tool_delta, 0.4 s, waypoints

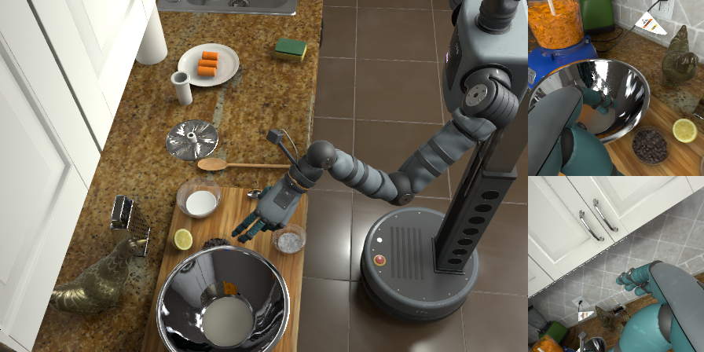R 219 681 1014, -39 23 -89, -92 -13 37, 96, tips 15 -12 123, 21 106 124, 4 106 125, -13 107 122, -28 104 102. L -77 1056 633, -52 83 19, 42 6 91, 96, tips 15 12 123, 24 -105 124, 6 -106 125, -10 -40 66, -22 -39 60. Camera 2169, -4 82 57, 100 4 0

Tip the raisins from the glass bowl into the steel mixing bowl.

R500500499500500500500 L530542531515468527500t500500500i499500500m500500500r500500500l500500501
